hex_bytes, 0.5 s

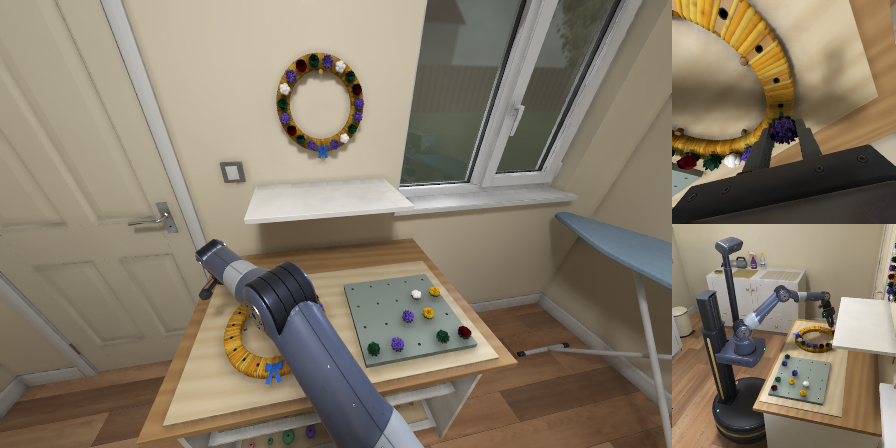R -313 588 556, 8 94 32, -97 0 24, 34. Base. Head -10 30. Camera 691, 0 50 87, 100 0 0

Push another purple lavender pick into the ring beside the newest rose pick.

880800971800800800FD2800800800800800
